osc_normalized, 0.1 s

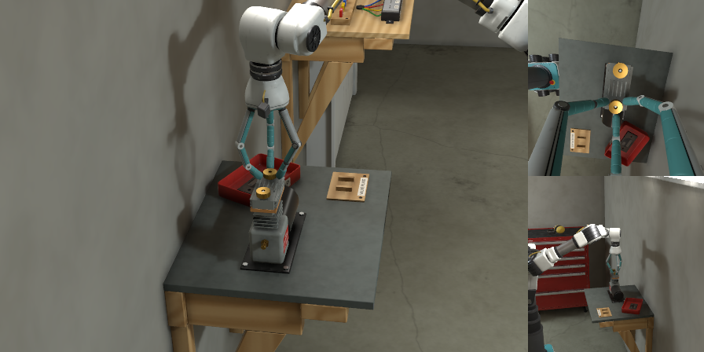R 628 -40 980, 0 0 -100, 84 -54 0, 31, tips 0 -22 199, 19 11 199, -19 11 199. Base. Camera 567 1456 1832, 4 -87 -50, -100 -3 -4

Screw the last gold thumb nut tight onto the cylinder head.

[0.001, -0.003, -0.001, 0.000, -0.007, 0.337, 0.62, 0.000, 0.000, 0.000, 0.000, 0.000, 0.000, 0.000, 0.000, 0.000, 0.000, 0.000, 0.000]
